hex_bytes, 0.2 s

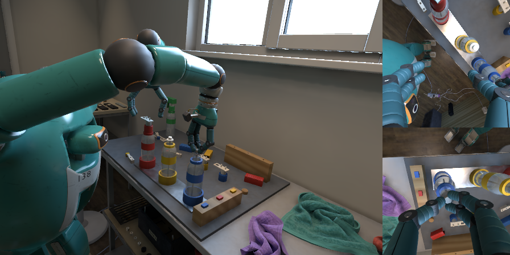R 48 290 685, -8 100 6, -65 -10 75, 0, tips 0 -10 145, 12 10 146, -12 5 146. L -138 206 774, 0 100 0, 100 0 -6, 76, tips 0 47 145, 12 -46 147, -12 -45 147. Base. Camera 510, 2 31 95, 100 -8 0

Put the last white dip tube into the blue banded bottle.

7FE7FD843800800800FFF800800800800800800800800800800800800800800800658800800800800800800800800800800800800
